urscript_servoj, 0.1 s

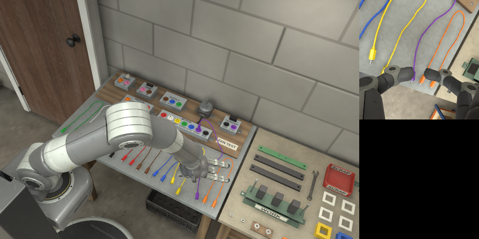R joints 73 42 28 118 -48 12 50, 450 -383 106, 31 -11 -94, 41 -88 23, 17, tips 0 -21 158, 30 125 157, 0 19 160, -30 120 161. Torso joints 844. Base. Camera -219 -559 1289, 59 25 -77, 46 -89 6
servoj([1.2802, 0.7350, 0.4897, 2.0558, -0.8456, 0.2138, 0.8706])
rq_move(227)
set_thumb([0.000, -0.021, 0.158])
set_index([0.030, 0.125, 0.157])
set_middle([0.000, 0.019, 0.160])
set_ring([-0.030, 0.120, 0.161])
set_torso([0.844])
set_base([0.000, 0.000, 0.0000])

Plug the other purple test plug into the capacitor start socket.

servoj([1.2233, 0.8243, 0.4445, 1.9454, -0.9091, 0.4251, 0.7768])
set_ring([-0.030, 0.123, 0.158])
set_base([0.000, 0.000, -0.0003])
